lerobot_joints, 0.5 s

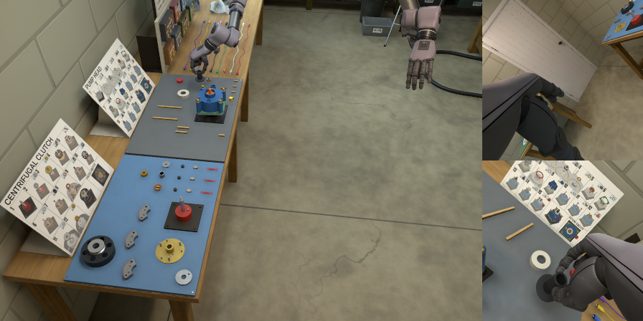R joints -31 38 105 -5 -70 97, 275 -547 119, 1 0 -100, 29 -96 0, 9, tips 14 31 124, 22 65 125, 5 45 63, -12 42 56, -28 39 51. L joints 11 34 126 25 -82 1, 522 386 407, 26 20 -94, -95 24 -21, 96, tips 15 12 123, 26 -105 124, 5 -106 125, -16 -106 122, -40 -102 103. Torso joints 738. Base. Camera 1867 171 1213, -68 -22 -70, -30 95 0
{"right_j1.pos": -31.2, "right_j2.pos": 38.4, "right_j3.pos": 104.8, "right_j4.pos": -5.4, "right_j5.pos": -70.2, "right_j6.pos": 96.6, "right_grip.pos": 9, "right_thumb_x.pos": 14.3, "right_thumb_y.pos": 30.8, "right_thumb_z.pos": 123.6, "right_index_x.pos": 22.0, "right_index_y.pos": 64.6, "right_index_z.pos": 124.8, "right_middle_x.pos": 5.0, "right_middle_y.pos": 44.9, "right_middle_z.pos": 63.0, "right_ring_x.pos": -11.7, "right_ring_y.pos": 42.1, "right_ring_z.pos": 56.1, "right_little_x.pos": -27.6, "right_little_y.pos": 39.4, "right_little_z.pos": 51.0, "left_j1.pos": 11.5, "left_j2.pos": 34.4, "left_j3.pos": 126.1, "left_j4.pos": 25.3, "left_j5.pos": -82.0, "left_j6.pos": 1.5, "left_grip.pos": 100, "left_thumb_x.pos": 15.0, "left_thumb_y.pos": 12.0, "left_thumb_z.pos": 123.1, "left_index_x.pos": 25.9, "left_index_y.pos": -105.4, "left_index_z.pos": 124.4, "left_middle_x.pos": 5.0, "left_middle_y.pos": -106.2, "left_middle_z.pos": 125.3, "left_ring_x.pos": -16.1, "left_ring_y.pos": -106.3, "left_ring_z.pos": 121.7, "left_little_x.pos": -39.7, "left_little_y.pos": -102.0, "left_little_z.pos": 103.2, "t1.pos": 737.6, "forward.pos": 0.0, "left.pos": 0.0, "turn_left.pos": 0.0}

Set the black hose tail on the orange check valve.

{"right_j1.pos": -16.5, "right_j2.pos": 30.2, "right_j3.pos": 112.5, "right_j4.pos": -7.8, "right_j5.pos": -87.8, "right_j6.pos": 82.1, "right_grip.pos": 0, "right_thumb_x.pos": 16.9, "right_thumb_y.pos": 45.3, "right_thumb_z.pos": 118.9, "right_index_x.pos": 21.2, "right_index_y.pos": 50.1, "right_index_z.pos": 120.2, "right_middle_x.pos": 5.0, "right_middle_y.pos": 45.5, "right_middle_z.pos": 62.2, "right_ring_x.pos": -11.7, "right_ring_y.pos": 42.8, "right_ring_z.pos": 55.4, "right_little_x.pos": -27.5, "right_little_y.pos": 40.1, "right_little_z.pos": 51.1, "left_j1.pos": 11.5, "left_j2.pos": 34.2, "left_j3.pos": 126.1, "left_j4.pos": 25.1, "left_j5.pos": -82.0, "left_j6.pos": 1.4, "left_grip.pos": 100, "left_thumb_x.pos": 15.0, "left_thumb_y.pos": 12.0, "left_thumb_z.pos": 123.1, "left_index_x.pos": 25.9, "left_index_y.pos": -105.4, "left_index_z.pos": 124.4, "left_middle_x.pos": 5.0, "left_middle_y.pos": -106.2, "left_middle_z.pos": 125.3, "left_ring_x.pos": -16.1, "left_ring_y.pos": -106.3, "left_ring_z.pos": 121.7, "left_little_x.pos": -39.7, "left_little_y.pos": -102.0, "left_little_z.pos": 103.2, "t1.pos": 737.5, "forward.pos": 0.2, "left.pos": 0.0, "turn_left.pos": 0.0}
